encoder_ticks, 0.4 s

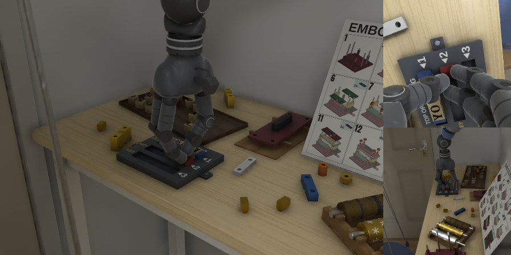R joints 66 37 -108 113 -65 -28 22, 523 -137 43, -2 3 -100, -76 65 3, 0, tips 0 -8 176, 15 14 179, -15 5 176. Torso joints 894. Base. Camera -155 -378 423, 86 28 -43, 31 -95 -2
2802,2470,823,3328,1308,1726,2298,0,0,-8,176,15,14,179,-15,5,176,894,0,0,2048

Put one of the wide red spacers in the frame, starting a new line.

2802,2470,823,3328,1307,1726,2299,7,0,-16,177,15,15,178,-15,13,178,894,0,0,2048
